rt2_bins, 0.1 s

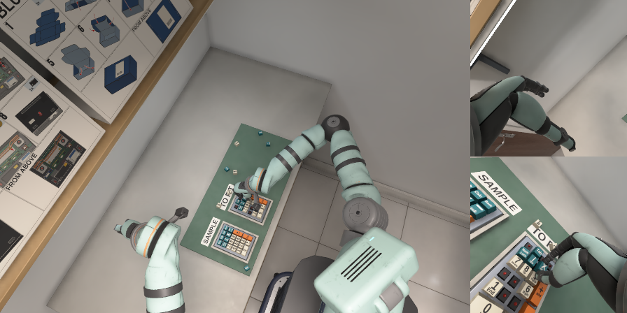R 439 -258 898, -19 1 -98, 98 -2 -19, 8, tips 12 24 104, 13 52 106, 5 37 59. L 567 70 1302, 0 0 -100, -100 0 0, 81, tips 13 10 103, 18 -89 104, 3 -90 105. Base. Camera 262 160 2113, 20 -41 -89, -92 -40 -3

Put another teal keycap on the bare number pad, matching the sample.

0 128 128 130 127 127 128 213 128 125 128 127 132 128 128 128 128 128 128 128 128 128 128 0 128 128 128 128 128 128 128 128 128 128 128 128
